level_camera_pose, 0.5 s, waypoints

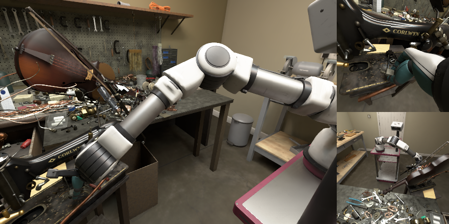R -276 449 363, -32 94 -13, -38 0 92, 9, tips 16 30 124, 16 65 125, 7 44 66, -10 41 58. Camera 556, 1 41 91, 100 -3 0
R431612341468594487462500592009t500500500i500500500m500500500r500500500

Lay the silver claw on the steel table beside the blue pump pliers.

R441596335469594487461500592000t505537481i507463481m500501497r500501498
